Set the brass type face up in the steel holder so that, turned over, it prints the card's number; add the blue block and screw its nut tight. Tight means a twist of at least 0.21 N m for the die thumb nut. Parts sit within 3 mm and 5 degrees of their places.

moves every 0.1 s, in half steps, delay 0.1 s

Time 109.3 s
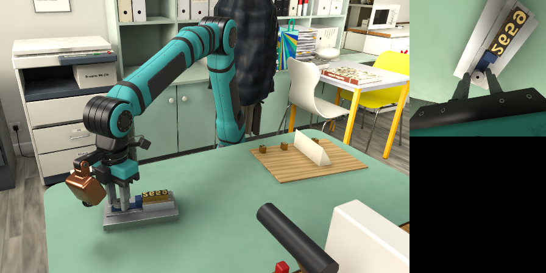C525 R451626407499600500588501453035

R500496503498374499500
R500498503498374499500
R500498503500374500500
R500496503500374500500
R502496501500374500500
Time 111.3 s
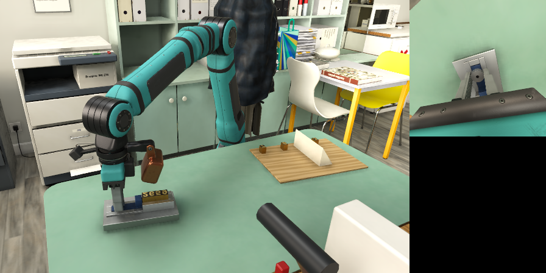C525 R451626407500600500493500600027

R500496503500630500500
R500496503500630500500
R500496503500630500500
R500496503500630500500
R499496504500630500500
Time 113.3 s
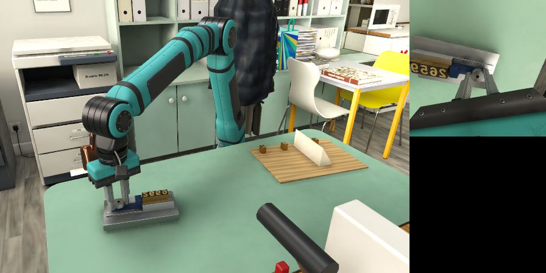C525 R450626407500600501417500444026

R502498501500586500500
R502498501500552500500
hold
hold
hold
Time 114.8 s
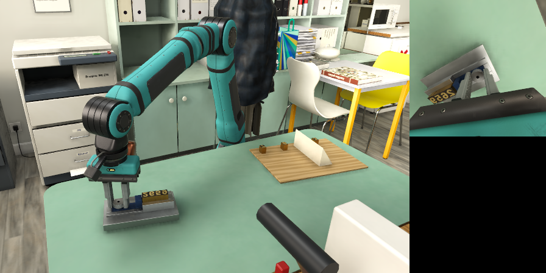C525 R451626407500600500400500503027

hold
hold
R499496502
R499494502
R499478502
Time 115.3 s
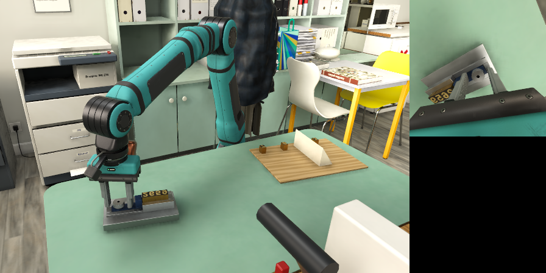C525 R451626407500600500400500503045

R500458503
R502432504
R504414508
R511404524
R523404546
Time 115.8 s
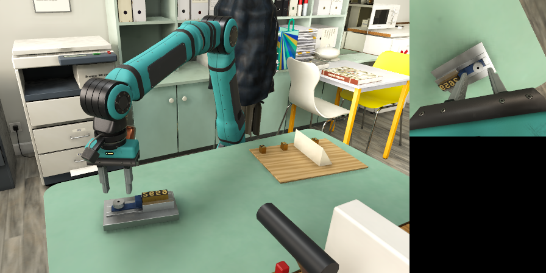C525 R451614408500600500400500503045

R534418567
R538436575
R532462563
R521482542
hold
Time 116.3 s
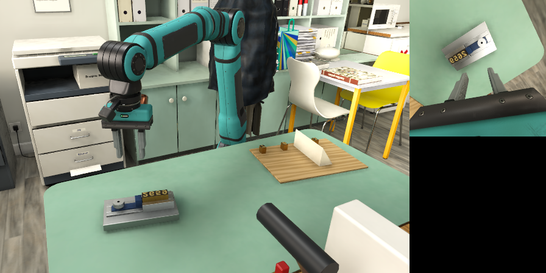C525 R458599421500600500400500503045

R502498507
hold
hold
hold
hold
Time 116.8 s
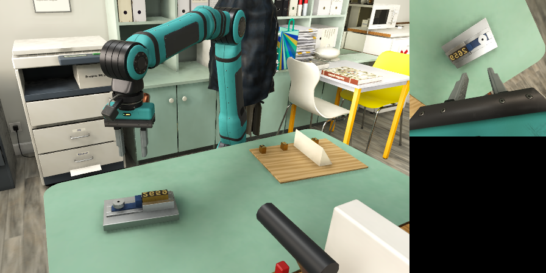C525 R459599422500600500400500503045

hold
hold
hold
hold
hold
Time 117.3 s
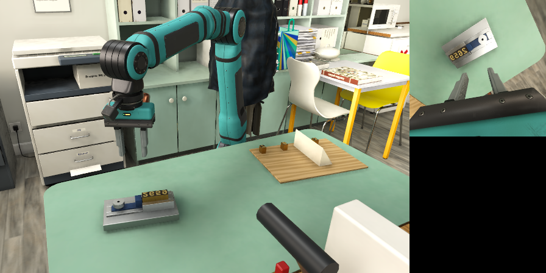C525 R459599422500600500400500503045

done
